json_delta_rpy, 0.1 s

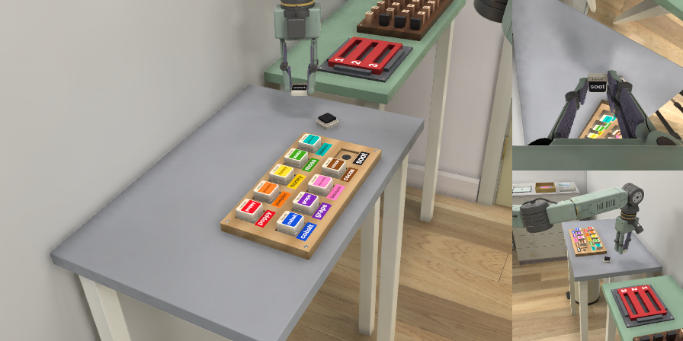R 660 -397 75, 0 12 -99, -100 -3 -1, 32. Camera 540 672 624, 17 -80 -57, -99 -15 -8

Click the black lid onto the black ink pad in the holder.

{"arm": {"position": {"x": -6.5, "y": 4.8, "z": 0.0}, "rotation": {"roll": -0.1, "pitch": -0.2, "yaw": 4.2}, "grip": 0.19}}
